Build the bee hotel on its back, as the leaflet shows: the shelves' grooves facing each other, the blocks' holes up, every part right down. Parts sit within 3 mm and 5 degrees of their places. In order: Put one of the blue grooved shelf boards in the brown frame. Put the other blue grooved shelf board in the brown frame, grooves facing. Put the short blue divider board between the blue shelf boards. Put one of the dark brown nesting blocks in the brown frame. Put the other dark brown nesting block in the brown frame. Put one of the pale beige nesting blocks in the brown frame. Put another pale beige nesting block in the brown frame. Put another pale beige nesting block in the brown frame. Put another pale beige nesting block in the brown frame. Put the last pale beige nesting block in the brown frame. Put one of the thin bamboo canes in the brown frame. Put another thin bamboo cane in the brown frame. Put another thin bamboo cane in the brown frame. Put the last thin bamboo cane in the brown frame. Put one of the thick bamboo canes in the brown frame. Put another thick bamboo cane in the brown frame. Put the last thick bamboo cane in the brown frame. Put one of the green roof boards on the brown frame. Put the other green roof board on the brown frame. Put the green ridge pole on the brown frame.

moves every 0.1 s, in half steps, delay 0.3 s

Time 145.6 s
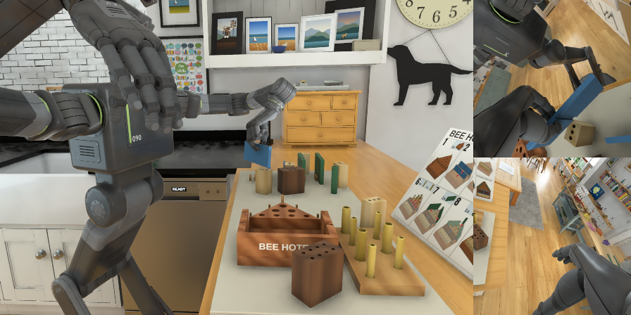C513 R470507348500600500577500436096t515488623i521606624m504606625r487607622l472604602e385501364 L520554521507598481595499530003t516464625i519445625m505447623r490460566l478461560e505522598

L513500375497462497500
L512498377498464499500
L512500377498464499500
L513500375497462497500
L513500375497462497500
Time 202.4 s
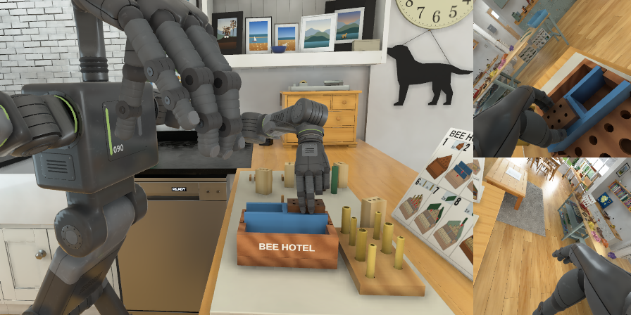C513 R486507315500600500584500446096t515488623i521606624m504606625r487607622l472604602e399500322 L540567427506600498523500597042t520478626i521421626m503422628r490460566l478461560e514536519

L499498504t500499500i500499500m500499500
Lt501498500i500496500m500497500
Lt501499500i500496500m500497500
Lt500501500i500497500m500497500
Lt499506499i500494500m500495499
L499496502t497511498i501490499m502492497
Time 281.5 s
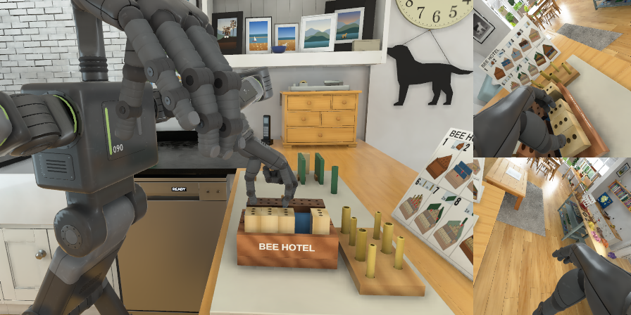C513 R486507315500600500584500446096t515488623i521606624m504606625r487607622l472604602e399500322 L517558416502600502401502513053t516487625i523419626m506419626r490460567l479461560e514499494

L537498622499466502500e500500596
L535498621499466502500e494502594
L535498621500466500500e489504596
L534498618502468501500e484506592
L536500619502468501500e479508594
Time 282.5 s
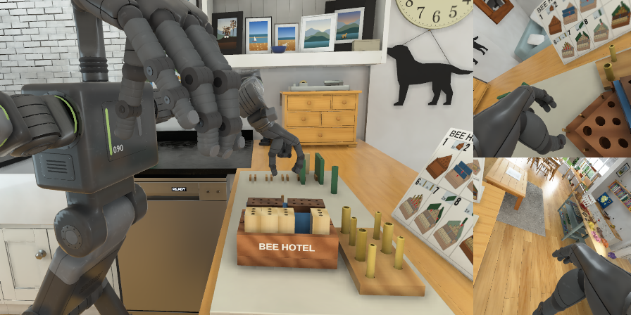C513 R486507315500600500584500446096t515488623i521606624m504606625r487607622l472604602e399500322 L535558472500600501408501460052t515486625i524420626m506419625r490460567l479461560e509500539

L537498622500466500500
L538498620500466500500
L536500619500466500500e456512557
L536500619500468500500e457508550
L536498619501468498500
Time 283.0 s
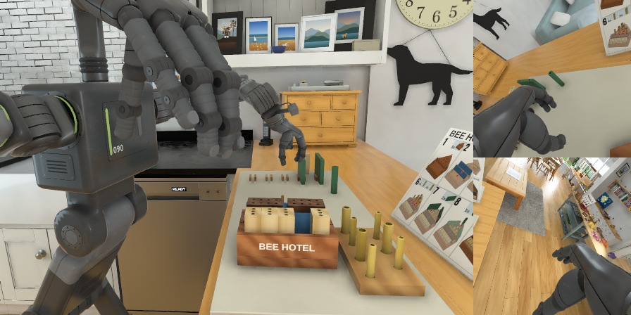C513 R486507315500600500584500446096t515488623i521606624m504606625r487607622l472604602e399500322 L544558500499600501423500436052t515486625i524420626m506419625r490460567l479461560e499504558

L536498619501466498500
L536498619501466498500
L536500619500468500500
L538504620500468500500
L537506617500466500500e482506515
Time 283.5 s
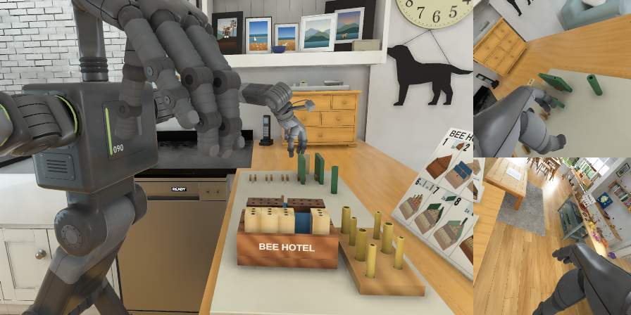C513 R486507315500600500584500446096t515488623i521606624m504606625r487607622l472604602e399500322 L553558529499600500444500417052t515486625i524420626m506419625r490460567l479461560e489507569

L537508617501466498500e488500509
L537508617501466498500
L535512616501468498500
L536514615501468498500
L534516612501468498500
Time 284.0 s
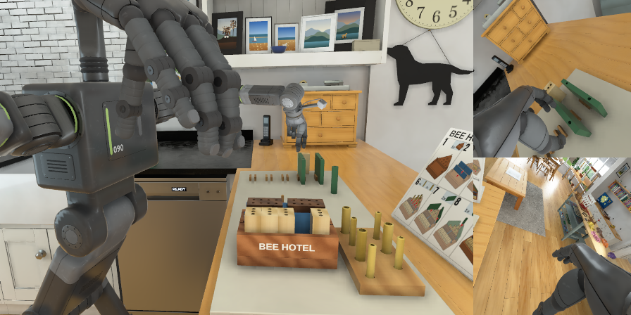C513 R486507315500600500584500446096t515488623i521606624m504606625r487607622l472604602e399500322 L563560561499600499471499404052t515486625i524420626m506419625r490460567l479461560e485509572

L532516601501472498500
L523522572501480498500
L514524539501488498500
L506518513m500501500
L501506503
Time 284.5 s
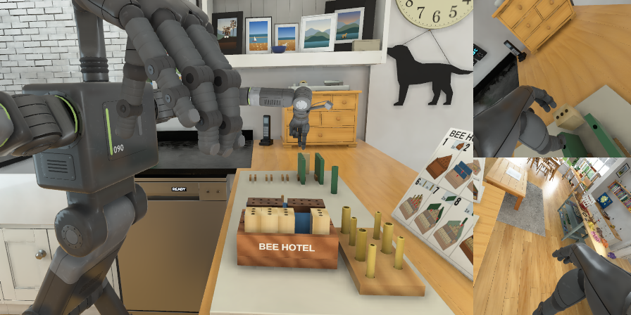C513 R486507316500600500584500446096t515488623i521606624m504606625r487607622l472604602e399500322 L570564583500600498492498400052t515486625i524420626m506419625r490460567l479461560e489510569

hold
hold
hold
hold
hold
L499498496
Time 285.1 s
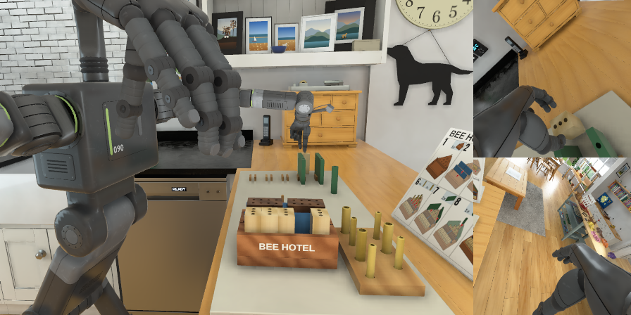C513 R486507316500600500584500446096t515488623i521606624m504606625r487607622l472604602e399500322 L571567585500600499494499400051t515486625i524420626m506420625r490460567l479461560e490511568

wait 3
L498508499502500501500e503498497
L497520497e503500497
L499528497e503504497
L498526499e503508499
L497516501e503504499
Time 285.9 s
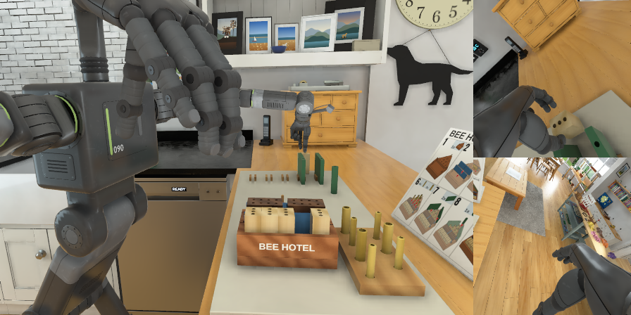C513 R486507316500600500584500446096t515488623i521606624m504606625r487607622l472604602e399500322 L571568584500600499494499400051t515486625i524420626m506420625r490460567l479461560e491511568

hold
L498498499
hold
hold
Lt502483500i497513500m498512501
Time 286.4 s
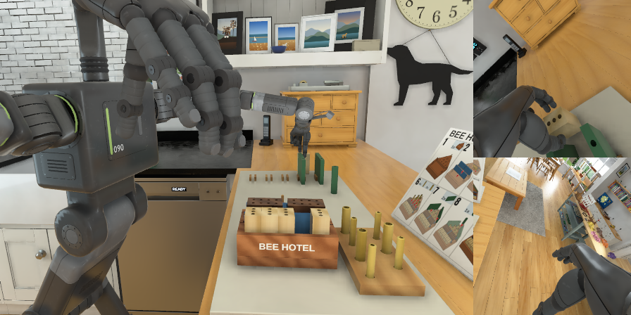C513 R486507316500600500584500446096t515488623i521606624m504606625r487607622l472604602e399500322 L571573584500600500494500400051t515486625i524420626m506420625r490460567l479461560e491512567

Li497512500m498511501
Li498512500m498512500
Lt501491499i499511499m499512498
Lt501485497i499513498m500514497
Lt501482496i499514498m500514497
Lt500480496i500511498m501513497
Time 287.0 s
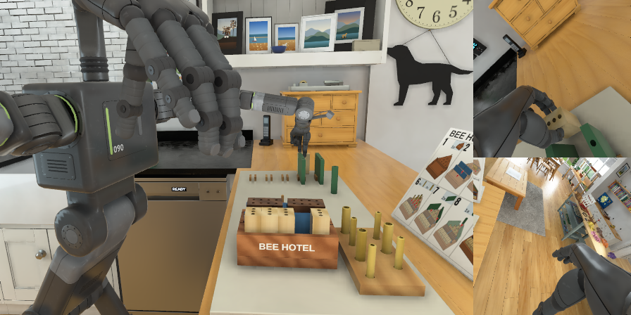C513 R486507316500600500584500446096t515488623i521606624m504606625r487607622l472604602e399500322 L571573584500600500494500400031t517476626i521430626m503431627r490460567l479461560e491512567

hold
hold
hold
L501482498
L501460498
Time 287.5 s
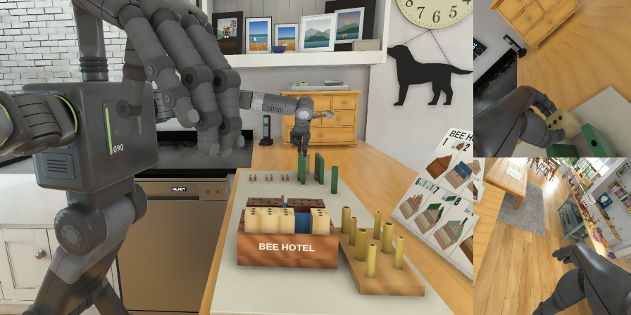C513 R486507316500600500584500446096t515488623i521606624m504606625r487607622l472604602e399500322 L571572584500600500494500400030t518478626i521433627m503434627r490460567l479461560e491512567

L500428500
L496406499
L496386494
L493384483502504501500
L489404454500512500500e493468502
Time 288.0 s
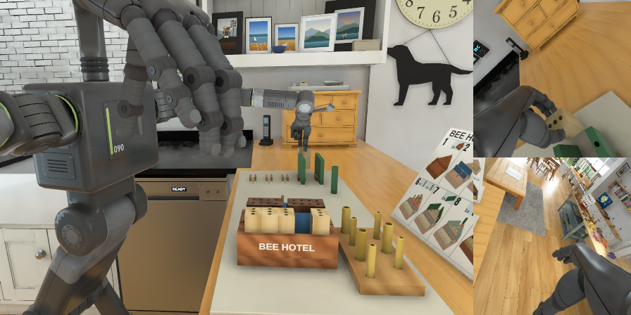C513 R486507316500600500584500446096t515488623i521606624m504606625r487607622l472604602e399500322 L571561584500600500494500400030t518478626i521433627m504434628r490460567l479461560e490509568

L483430422500522500500
L478460396498528499500
L475482387497532501500
L475496381497534501500
L475500381497534501500
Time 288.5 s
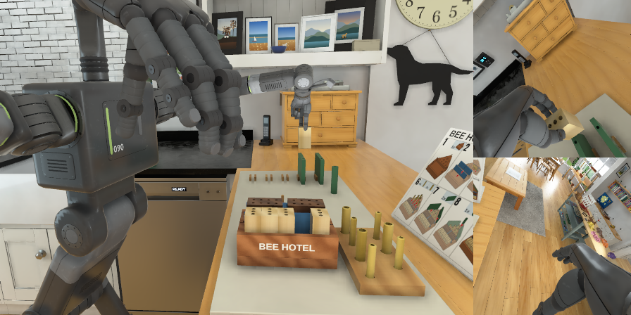C513 R486507316500600500584500446096t515488623i521606624m504606625r487607622l472604602e399500322 L569541571500600500482500402030t518478626i521433627m504434628r490460567l479461560e488503569

L475500381497534501500e507490492
L475498381497532501500
L475498381497532501500
L474500382497534503500
L476500383497534503500
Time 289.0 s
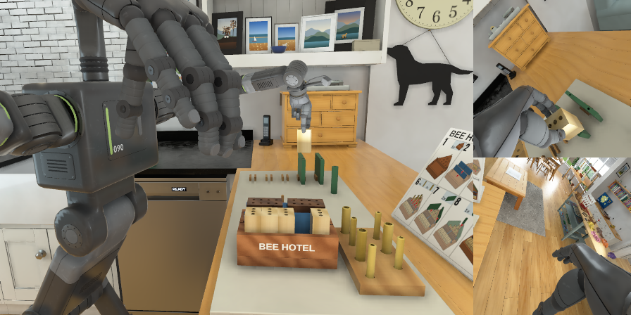C513 R486507316500600500584500446096t515488623i521606624m504606625r487607622l472604602e399500322 L563541543500600498456499410030t518478626i521433627m504434628r490460567l479461560e489502568

L476498383497534501500e527480467
L475498381497534501500
L475496381497534501500
L474498382497532503500
L476498383497532503500
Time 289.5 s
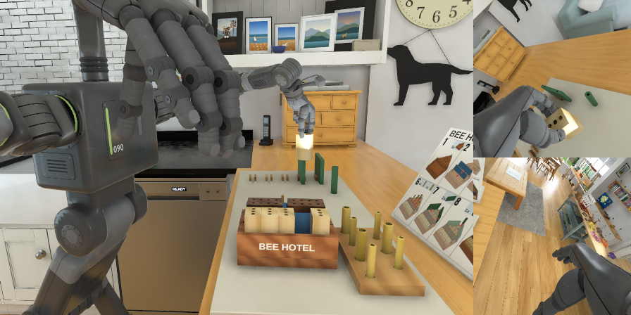C513 R486507315500600500584500446096t515488623i521606624m504606625r487607622l472604602e399500322 L557541514498600498433497426030t518478626i521433627m504434628r490460567l479461560e495499561

L477498386497532501500e533480444
L476498383497534501500
L474496382497534501500
L473498384497534501500
L475498385499532502500
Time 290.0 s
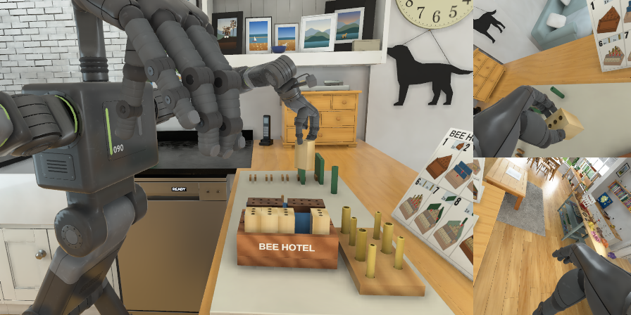C513 R486507315500600500584500446096t515488623i521606624m504606625r487607622l472604602e399500322 L551541485496600497415495447030t518478626i521433627m504434628r490460567l479461560e504495548

L475498385499532502500e526486422
L476498383497534503500e523486419
L475498385497534501500e518490419
L475498387497532501500e517498417
L475500387499532502500e512496413
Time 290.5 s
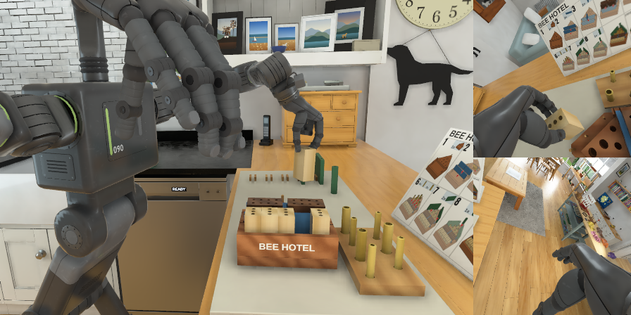C513 R486507315500600500584500446096t515488623i521606624m504606625r487607622l472604602e399500322 L546541456493600498404493473030t518478626i521433627m504434628r490460567l479461560e511492529

L475498385499534502500
L475498387497534501500
L477498392497532501500
L478500401497528501500
L483500424499522502500e494502434
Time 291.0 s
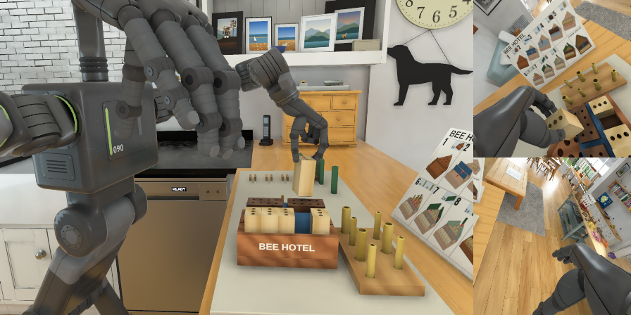C513 R486507315500600500584500446096t515488623i521606624m504606625r487607622l472604602e399500322 L539541425491600500401491503030t518478626i521433627m504434628r490460567l479461560e514492508

L488502451498514499500
L494500476498508499500
hold
hold
hold
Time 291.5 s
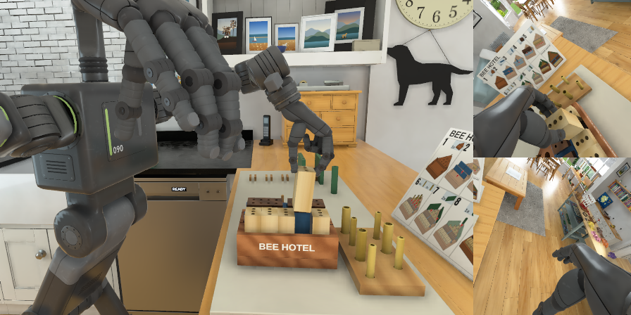C513 R486507315500600500584500446096t515488623i521606624m504606625r487607622l472604602e399500322 L536542410490599501402490517030t518478626i521433627m504434628r490460567l479461560e513493495

hold
hold
hold
hold
L497496508
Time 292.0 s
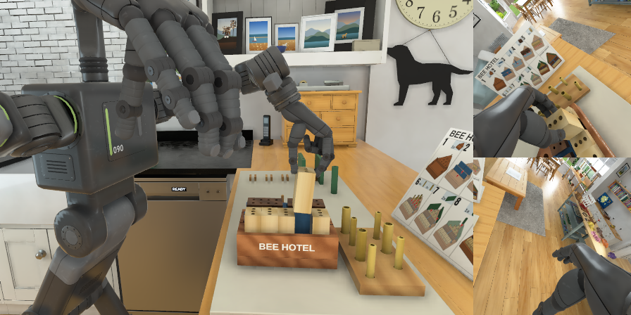C513 R486507315500600500584500446096t515488623i521606624m504606625r487607622l472604602e399500322 L536542410490599501402490518030t518478626i521433627m504434628r490460567l479461560e513493495

hold
hold
hold
hold
L501498503502500501500
L504500501504500499500
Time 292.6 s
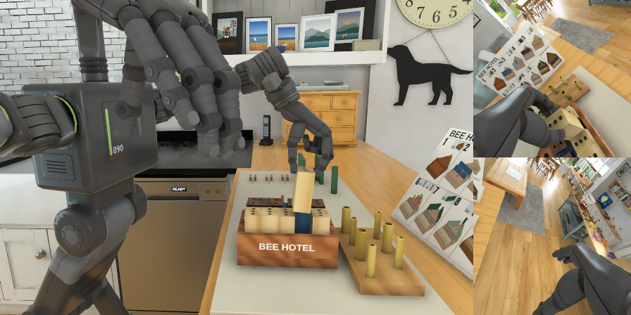C513 R486507315500600500584500446096t515488623i521606624m504606625r487607622l472604602e399500322 L536542411490599501402490518030t518478626i521433627m504434628r490460567l479461560e513493495

L506504502
L502506501
L501508503
L499508504
L499510504
L501506503
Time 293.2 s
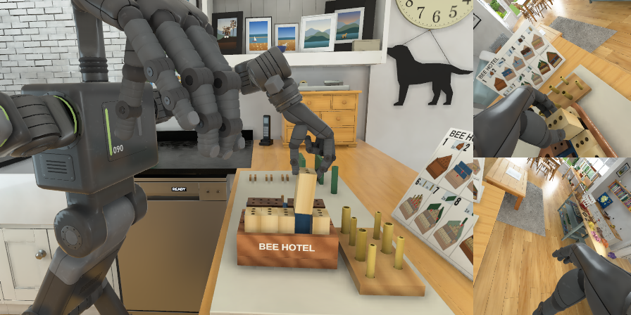C513 R486507315500600500584500446096t515488623i521606624m504606625r487607622l472604602e399500322 L537543411490599503402490517030t518478626i521433627m504434628r490460567l479461560e513494494

hold
L499502502499500496500
L492506504499500491500
L490508505499500491500
L490506505499500491500
